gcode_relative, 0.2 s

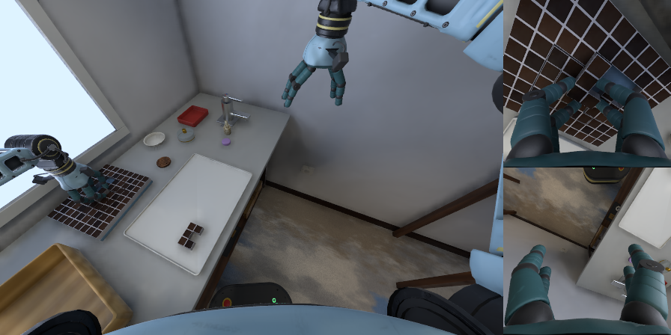R 539 -182 1135, 0 0 -100, 0 100 0, 112, tips 19 -66 131, 19 66 131, -19 66 131, -19 -66 131. L 463 518 845, 1 0 -100, 97 24 1, 26, tips 19 19 130, 19 -23 131, -19 -16 130, -19 21 131. Base. Camera 130 -3 1367, 62 -4 -78, -5 -100 0

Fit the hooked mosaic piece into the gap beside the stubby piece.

T2 G91 G1 X0.0 Y0.0 Z0.0 A0.0 B0.0 C0.0 S25.1
T2 M100 (thumb) -0.1 5.6 1.3
T2 M100 (index) 0.0 -14.0 4.4
T2 M100 (middle) 0.0 -4.2 1.2
T2 M100 (ring) 0.0 10.7 3.0
